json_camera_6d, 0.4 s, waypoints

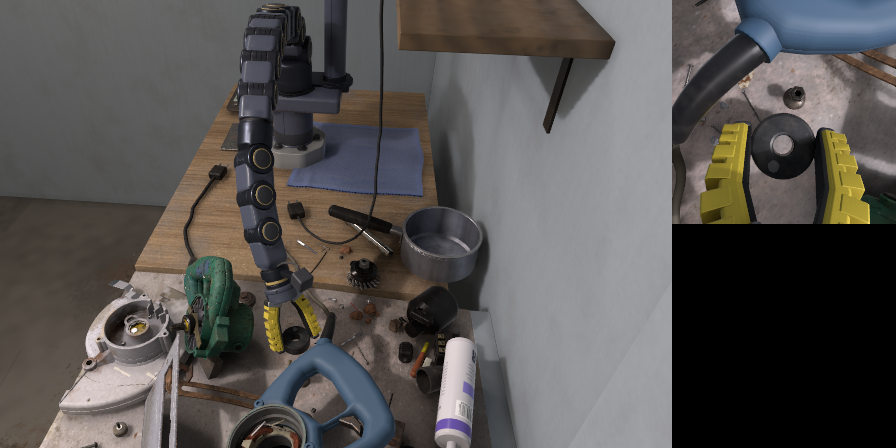R -66 179 823, 28 95 12, -87 31 -39, 43. Camera 710, 2 -77 -64
{"arm": {"position": [-0.066, 0.179, 0.823], "rotation": [0.413, -0.005, -0.911, -0.867, 0.305, -0.394], "gripper": 0.043}}

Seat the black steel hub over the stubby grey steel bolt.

{"arm": {"position": [-0.064, 0.185, 0.815], "rotation": [0.418, -0.007, -0.908, -0.863, 0.310, -0.400], "gripper": 0.034}}
